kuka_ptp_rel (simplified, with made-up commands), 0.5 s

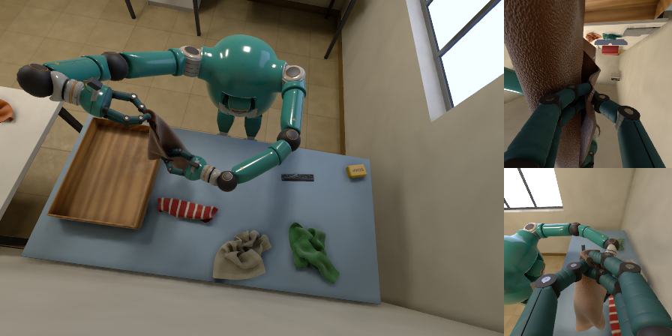R joints 131 73 -63 47 -24 104 -145, 516 -227 547, -6 91 -41, 100 7 1, 0, tips 0 -6 145, 12 9 147, -12 0 143. L joints 114 29 -70 54 -10 56 10, 553 -202 346, -26 -96 -8, 96 -26 1, 0, tips 0 7 146, 12 -4 147, -12 -5 147. Torso joints 411. Base. Camera 864 63 1117, -38 5 -92, -12 99 10

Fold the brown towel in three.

L: GRIP(0.2)
